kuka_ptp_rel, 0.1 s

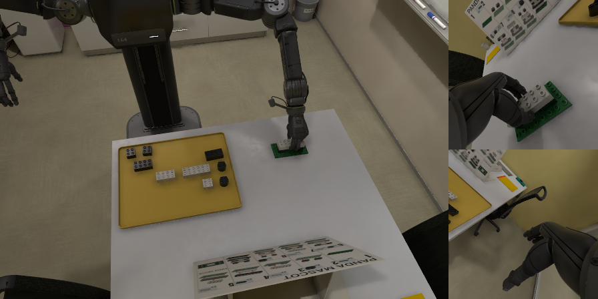R joints 26 107 -7 128 93 -66 38, 407 -353 1057, 0 0 -100, 100 0 0, 81, tips 13 -10 103, 18 89 104, 3 90 105, -11 90 102, -24 88 86. L joints 92 70 -119 77 92 -26 8, 564 483 791, 1 1 -100, -100 2 -1, 27, tips 12 -18 104, 19 -58 105, 4 -58 104, -9 -36 47, -18 -35 43. Torso joints 639. Base. Camera 1183 98 1709, -57 12 -81, 20 98 1

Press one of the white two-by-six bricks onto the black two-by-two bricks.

R: PTP_REL {A1 0.42, A2 0.03, A3 -0.41, A4 0.06, A5 0.03, A6 0.04, A7 -0.06}
L: PTP_REL {A1 0.33, A2 0.22, A3 0.07, A4 0.38, A5 -0.41, A6 -0.34, A7 0.33}
L: GRIP(28.6)
